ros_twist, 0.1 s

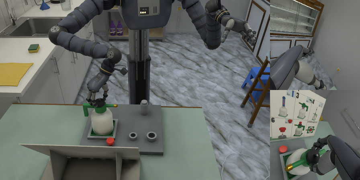R 501 -340 214, 0 0 -100, 43 -90 1, 39, tips 10 20 124, 25 73 125, 7 75 125, -11 43 56, -22 42 51. L 578 254 480, 78 -36 -52, -48 -87 -12, 96, tips 15 12 123, 21 -106 124, 4 -106 125, -13 -107 122, -28 -104 102. Base. Camera 1365 -366 899, -79 18 -59, 23 97 -2

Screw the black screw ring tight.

right_twist: {linear: {x: 0.000, y: 0.000, z: 0.000}, angular: {x: 0.00, y: 0.00, z: 0.00}}
right_gripper: {position: 0.024}
right_thumb: {thumb_x: -0.073, thumb_y: -0.092, thumb_z: 0.023}
right_index: {index_x: 0.004, index_y: 0.035, index_z: 0.006}
right_middle: {middle_x: 0.001, middle_y: 0.060, middle_z: 0.011}
right_ring: {ring_x: 0.000, ring_y: 0.000, ring_z: 0.000}
right_little: {little_x: 0.000, little_y: 0.000, little_z: 0.000}
left_twist: {linear: {x: 0.000, y: 0.000, z: 0.000}, angular: {x: 0.00, y: 0.00, z: 0.00}}
left_gripper: {position: 0.096}
left_thumb: {thumb_x: 0.000, thumb_y: 0.000, thumb_z: 0.000}
left_index: {index_x: 0.000, index_y: 0.000, index_z: 0.000}
left_middle: {middle_x: 0.000, middle_y: 0.000, middle_z: 0.000}
left_ring: {ring_x: 0.000, ring_y: 0.000, ring_z: 0.000}
left_little: {little_x: 0.000, little_y: 0.000, little_z: 0.000}
cmd_vel: {linear: {x: 0.000, y: 0.000}, angular: {z: 0.00}}
